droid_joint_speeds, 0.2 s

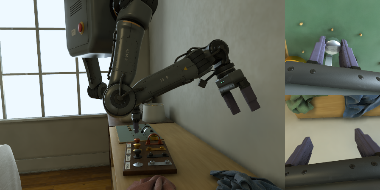R joints -24 5 30 139 -1 -99 0, 285 -480 327, 21 -39 -90, 42 86 -27, 94. L joints 9 9 21 67 -22 -78 -26, 447 420 52, 0 0 -100, 42 91 0, 33. Torso joints 604. Base. Camera -396 -874 448, 57 81 -9, 82 -58 -3

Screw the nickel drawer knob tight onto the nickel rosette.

[0.00, 0.00, 0.00, 0.00, 0.00, 0.00, -0.01, 0.00, -0.17, -0.30, 0.19, 0.90, -0.18, -0.67, 0.08, 0.76, 0.000, 0.000, 0.000, 0.00]
